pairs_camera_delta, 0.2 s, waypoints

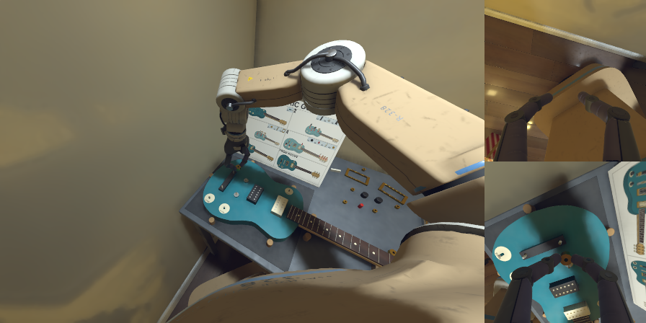R -17 17 621, 0 66 75, 82 -44 38, 14, tips 0 -14 146, 0 16 146. L -321 726 578, 0 66 75, 22 -74 64, 40, tips 0 28 146, 0 -28 147. Base. Head -20 49. Camera 1344, 0 -66 -75

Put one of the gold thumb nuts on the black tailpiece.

R: position x=-20 y=+3 z=+14 rotation rx=+0.5 ry=-2.9 rz=-3.4 grip=-14 thumb thumb_x=+0 thumb_y=+13 thumb_z=-6 index index_x=+0 index_y=-20 index_z=-8 | L: position x=+1 y=+0 z=-1 grip=+1 thumb thumb_x=+0 thumb_y=+0 thumb_z=+0 index index_x=+0 index_y=+0 index_z=+0 | base forward=+0 left=+0 turn_left=+0.0 | head pan=+0.2 tilt=+0.0
